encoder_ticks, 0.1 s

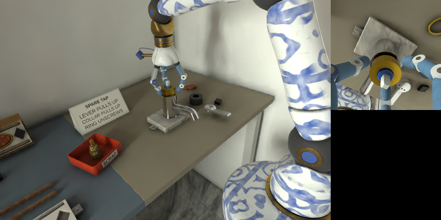R joints -2 18 1 88 -1 73 92, 522 21 135, 1 0 -100, 2 -100 0, 58, tips 0 -37 146, 32 19 146, -32 19 146. Torso joints 394. Base. Camera -7 458 473, 67 -52 -53, -66 -75 -9
2024,2255,2057,3050,2042,2882,3096,58,0,-37,146,32,19,146,-32,19,146,394,0,0,2048

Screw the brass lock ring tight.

2057,2255,2101,3051,2024,2882,2796,58,0,-37,146,31,18,146,-33,19,146,394,0,0,2048
